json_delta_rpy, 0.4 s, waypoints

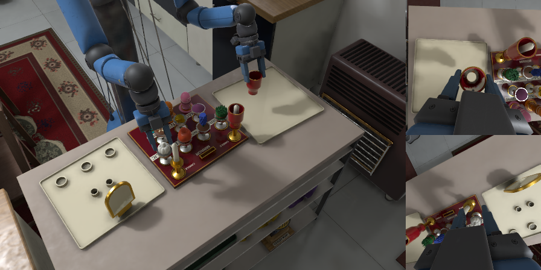R 636 -232 226, 28 0 -96, -25 -96 -7, 39. L 567 227 189, 46 -11 -88, -26 -97 -1, 55. Base. Camera 1229 -520 1029, -51 38 -77, 62 78 -2

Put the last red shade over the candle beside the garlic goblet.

{"right": {"position": {"x": -0.5, "y": -59.7, "z": -8.9}, "rotation": {"roll": 4.1, "pitch": 6.3, "yaw": -20.9}, "grip": 0.34}, "left": {"position": {"x": 19.2, "y": -122.7, "z": 80.7}, "rotation": {"roll": -0.3, "pitch": -0.1, "yaw": -0.1}, "grip": 0.54}, "base": {"forward": -0.1, "left": 0.0, "turn_left": 0.0}}
